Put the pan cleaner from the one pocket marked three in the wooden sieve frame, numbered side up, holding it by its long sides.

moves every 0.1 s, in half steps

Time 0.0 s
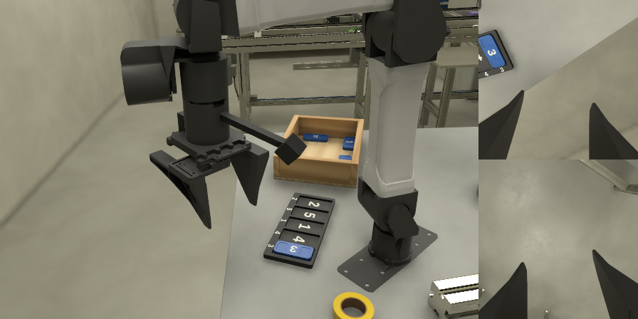C529 R622592541499600500422499438075 L495581362500600500423499437075

L500500500500500500464
L506504508500496500500
L517510520498492499500
L535520536497480495500
L555532553495468493500
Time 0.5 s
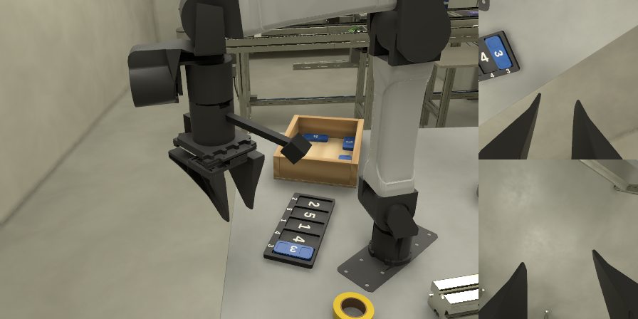C529 R622591541499600500422499438075 L498582365502600500424501435039

L569548567492456491500
L581564575489446491500
L580578576488440493500
L574592571488438495500
L557594560488442498500
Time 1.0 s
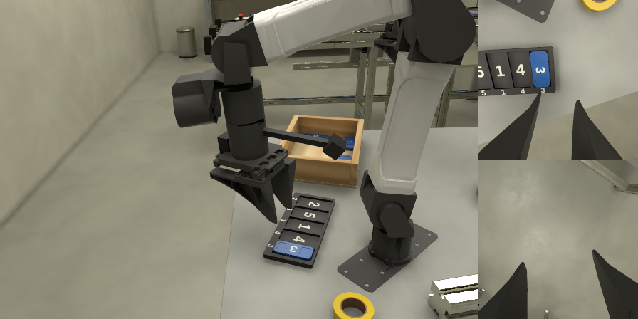C529 R622591541499600500422499438075 L515595379513599496442504419039

L537592549490448502500
L519580537492458506500
L504564527494468508500
L496546517
hold
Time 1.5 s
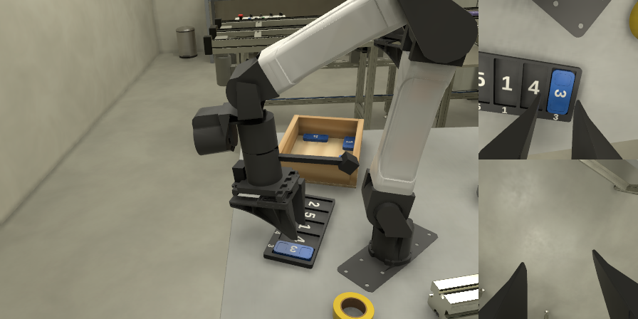C529 R622591541499600500422499438075 L521608384515599495458502409039

hold
hold
L493506499
L495512496497496500500
L495522493497496497500
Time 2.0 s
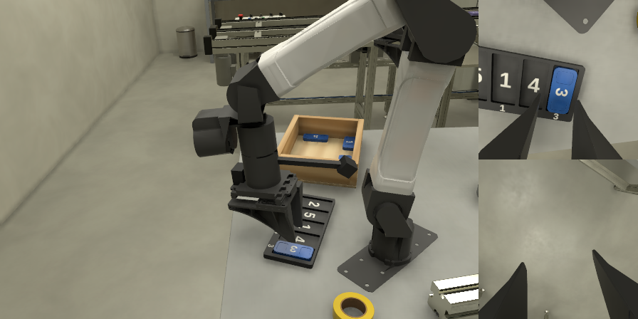C529 R622591541499600500422499438075 L520609385514599495460501408039

L495528493
L494532495
L492530494
L491530495497498503500
L491526495
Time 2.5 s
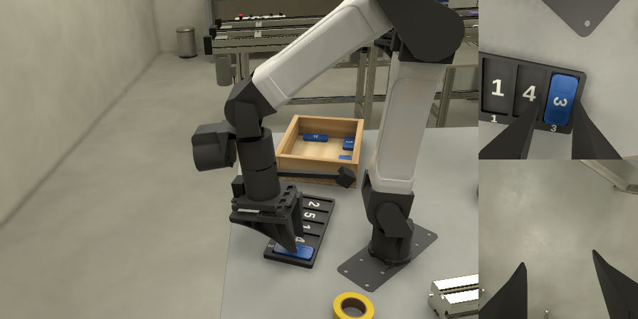C529 R622591541499600500422499438075 L520614384517598494461501408039

L491522498
L491518498
L493514499
L494510498
hold
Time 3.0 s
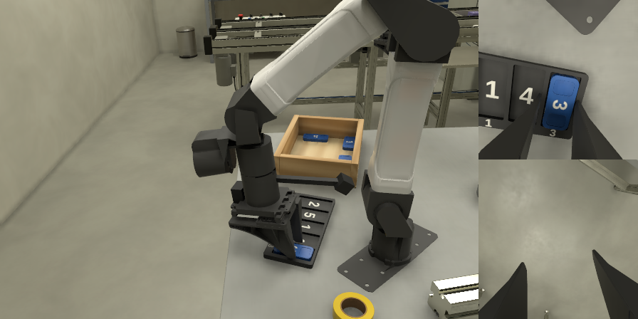C529 R622591541499600500422499438075 L520617384516599494461501408039

hold
L497504497499500502488
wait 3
L496504499499500502496
hold
hold
L496494499
L497482500
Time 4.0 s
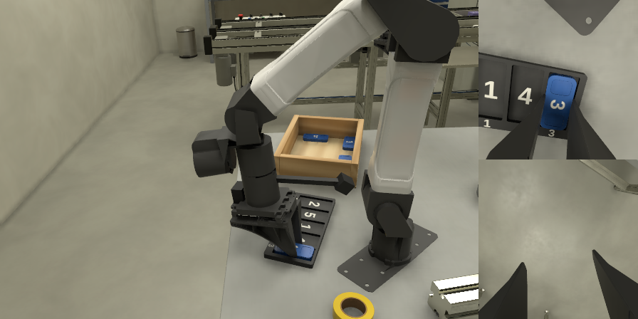C529 R622591541499600500422499438075 L520617384516599494461501408029

L497462500
L502440501
L509414508498504499500
L520398519499512494500
L534396541498524493500
